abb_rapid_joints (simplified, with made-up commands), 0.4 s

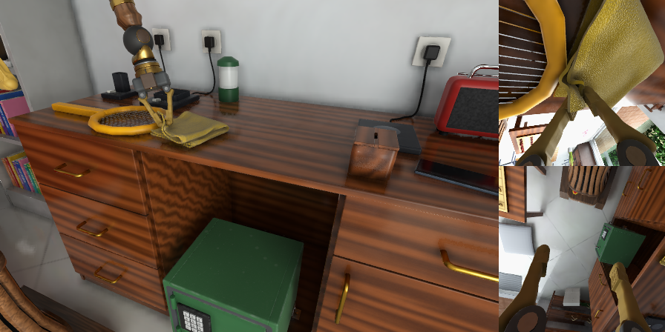R joints 116 5 76 87 116 81 -103, 428 43 977, 0 0 -100, 0 100 0, 100. L joints 157 50 -32 119 12 -6 -126, 353 465 797, 37 -17 -91, 81 54 23, 4. Torso joints 320. Camera 821 -99 1043, -32 82 -48, 93 37 1
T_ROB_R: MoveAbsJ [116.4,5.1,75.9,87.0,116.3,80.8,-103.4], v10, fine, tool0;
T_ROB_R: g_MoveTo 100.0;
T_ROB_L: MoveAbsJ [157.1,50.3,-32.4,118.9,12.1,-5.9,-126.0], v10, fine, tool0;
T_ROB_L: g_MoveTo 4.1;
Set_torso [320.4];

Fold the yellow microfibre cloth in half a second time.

T_ROB_L: MoveAbsJ [159.8,48.6,-34.8,121.8,12.0,-5.6,-125.5], v30, fine, tool0;
T_ROB_L: g_MoveTo 29.8;
